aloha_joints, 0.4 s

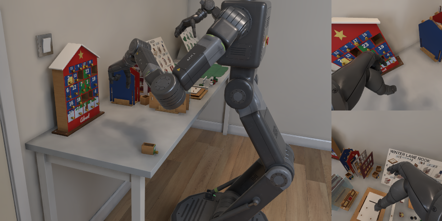R joints 3 61 34 99 90 -89 11, 382 -461 337, 0 50 -86, 100 0 0, 96, tips 15 -12 123, 21 106 124, 4 106 125, -13 107 122, -28 104 102. L joints 33 40 -39 115 29 -72 51, 489 163 188, 12 -20 -97, -99 2 -12, 44, tips 15 -6 125, 15 -87 126, 6 -43 74, -10 -41 66, -21 -39 60. Torso joints 376. Base. Camera -179 1388 587, 32 -88 -35, -94 -35 3
[0.571, 0.706, -0.680, 2.014, 0.501, -1.261, 0.888, 0.45, 0.015, -0.006, 0.125, 0.015, -0.087, 0.126, 0.006, -0.043, 0.074, -0.010, -0.041, 0.066, -0.021, -0.039, 0.060, 0.052, 1.059, 0.587, 1.732, 1.566, -1.557, 0.188, 1.00, 0.015, -0.012, 0.123, 0.021, 0.106, 0.124, 0.004, 0.106, 0.125, -0.013, 0.107, 0.122, -0.028, 0.104, 0.102, 0.376, 0.000, 0.000, 0.000]

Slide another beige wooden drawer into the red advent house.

[0.703, 0.663, -0.884, 1.942, 0.769, -1.020, 0.288, 0.45, 0.015, -0.006, 0.125, 0.015, -0.087, 0.126, 0.007, -0.044, 0.073, -0.010, -0.041, 0.066, -0.021, -0.039, 0.060, 0.052, 1.059, 0.587, 1.732, 1.566, -1.557, 0.188, 1.00, 0.015, -0.012, 0.123, 0.021, 0.106, 0.124, 0.004, 0.106, 0.125, -0.013, 0.107, 0.122, -0.028, 0.104, 0.102, 0.376, 0.000, 0.000, 0.000]
